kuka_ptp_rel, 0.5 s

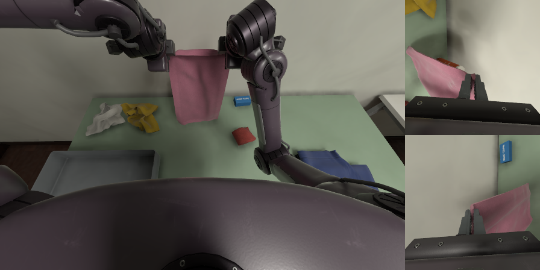R joints 35 2 -22 121 -13 -107 -57, 564 -85 434, 76 1 -65, -65 -1 -76, 4. L joints 131 37 -110 120 -72 -19 82, 559 121 429, 77 1 -64, 64 0 77, 7. Torso joints 786. Base. Head 0 62. Camera 120 1 698, 47 0 -88, 0 -100 0

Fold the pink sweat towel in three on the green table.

R: PTP_REL {A1 1.69, A2 2.79, A3 -2.65, A4 -1.52, A5 8.15, A6 1.49, A7 -4.45}
R: GRIP(0.0)
L: PTP_REL {A1 -0.88, A2 -0.36, A3 -0.56, A4 -2.04, A5 1.29, A6 -0.43, A7 -1.80}
L: GRIP(6.9)
